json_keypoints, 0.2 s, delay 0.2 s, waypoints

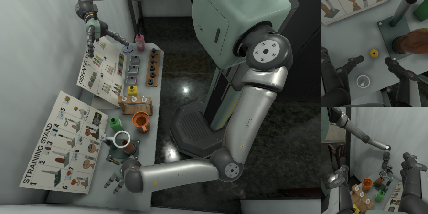R 510 -120 1296, -18 98 -11, 92 21 33, 126, tips 0 -75 145, 23 74 147, 0 74 147, -23 74 147. L 653 261 933, 26 -30 -92, -80 -60 -3, 51, tips 0 35 145, 23 -102 129, 0 -34 147, -23 -103 129. Base. Camera 500 471 1794, -13 -45 -88, -92 38 -6
{"right": {"points": [531.4, -237.3, 1309.5, 442.7, -135.1, 1271.8, 577.1, -104.9, 1320.4], "thumb": [0.0, -75.3, 145.1], "index": [23.0, 73.6, 146.7], "middle": [0.0, 73.6, 146.7], "ring": [-23.0, 73.6, 146.7]}, "left": {"points": [621.8, 297.8, 1043.4, 624.9, 240.1, 932.4, 681.5, 282.7, 934.4], "thumb": [0.0, 34.7, 144.9], "index": [23.0, -102.3, 129.3], "middle": [0.0, -33.9, 146.6], "ring": [-23.0, -102.6, 128.9]}, "base": [0.0, 0.0, 0.000]}

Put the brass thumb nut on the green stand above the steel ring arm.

{"right": {"points": [531.5, -237.8, 1309.4, 442.8, -135.6, 1271.6, 577.2, -105.5, 1320.4]}, "left": {"points": [624.0, 295.9, 1018.5, 628.3, 236.5, 908.3, 683.2, 282.5, 909.0], "thumb": [0.0, 35.1, 145.0], "index": [23.0, -103.3, 128.7], "middle": [0.0, -33.8, 146.7], "ring": [-23.0, -102.6, 128.8]}, "base": [-0.1, -0.5, 0.000]}
